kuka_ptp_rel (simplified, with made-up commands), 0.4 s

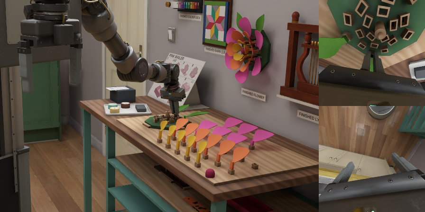R joints 124 36 -118 108 -75 24 159, 505 -279 1260, 0 0 -100, 0 100 0, 110. L joints -2 40 98 47 3 -70 -7, 20 894 897, -1 29 -96, -100 -4 0, 9. Torso joints 927. Base. Camera 1203 -893 1432, -57 79 -23, 81 59 2

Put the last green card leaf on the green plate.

R: PTP_REL {A1 -0.03, A2 0.09, A3 -0.06, A4 -0.07, A5 0.02, A6 -0.02, A7 -0.15}
L: PTP_REL {A1 0.05, A2 -0.36, A3 0.00, A4 0.76, A5 -0.02, A6 -0.28, A7 -0.05}
L: GRIP(17.4)
